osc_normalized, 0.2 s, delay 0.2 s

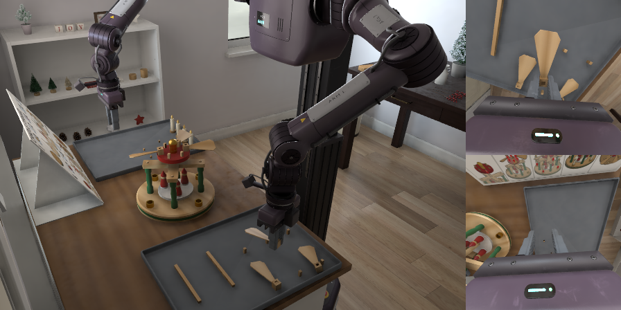R 535 -297 170, 0 0 -100, -1 -100 0, 34. L 371 359 74, 0 0 -100, -96 -29 0, 16. Base. Camera 884 911 747, -49 -71 -50, -83 56 2

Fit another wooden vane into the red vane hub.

[0.000, 0.000, 0.000, 0.000, 0.000, 0.000, 0.38, 0.044, -0.152, 0.064, 0.001, 0.001, 0.223, 1.00, 0.000, 0.000, 0.000]
